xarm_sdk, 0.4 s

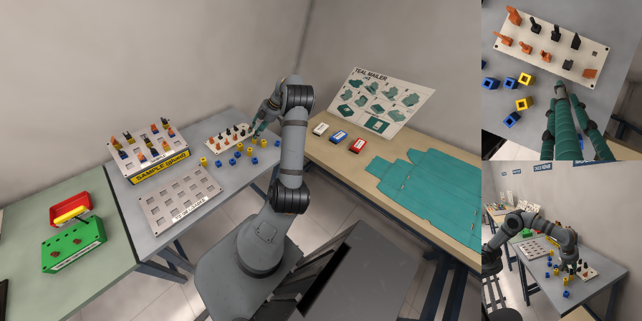R 500 -391 70, 33 22 -92, 88 -43 21, 37. Base. Camera 0 119 653, 51 -42 -75, -64 -77 0
arm.set_servo_cartesian([500.1, -390.6, 69.9, 167.2, -19.6, 68.5])
arm.set_gripper_position(247)
base.move(0.0, 0.0, 0.0)

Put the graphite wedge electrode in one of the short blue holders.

arm.set_servo_cartesian([515.8, -388.4, 118.2, 167.7, -19.2, 64.4])
